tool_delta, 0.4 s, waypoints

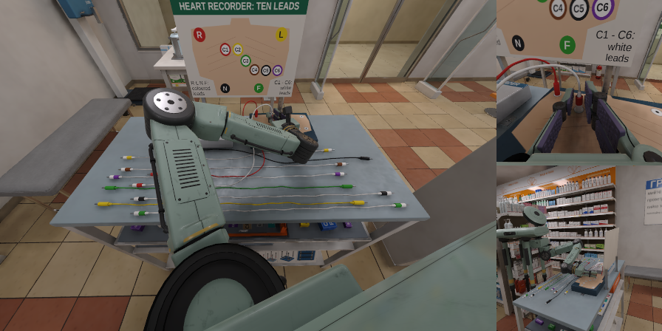R 99 384 591, -26 15 95, 96 -2 26, 19. Base. Camera 1343, 0 76 64, 100 0 0

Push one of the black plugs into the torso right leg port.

R529509437502494495529 B500500500
